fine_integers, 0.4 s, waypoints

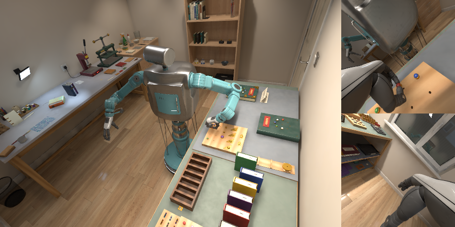R 465 -326 128, 0 0 -100, 100 0 0, 96, tips 15 -12 123, 21 106 124, 4 106 125. L 169 350 44, -1 -3 -100, 10 99 -3, 2, tips 18 -34 106, 18 -58 108, 6 -44 68. Base. Camera 1102 554 1014, -67 -38 -63, -37 92 -15
46451,-32572,12840,22202,22220,-2,9600,1501,-1200,12308,2122,10562,12426,403,10632,12533,16911,35008,4433,-1561,-31312,445,209,1759,-3369,10604,1833,-5784,10789,636,-4373,6763,0,0,0

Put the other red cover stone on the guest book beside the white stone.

46433,-32600,12850,22202,22220,-2,9600,1500,-1198,12308,2123,10560,12426,403,10630,12534,15539,40617,8457,3610,-31192,446,0,1749,-3506,10496,1872,-5494,10649,630,-4374,6752,-8,10,3
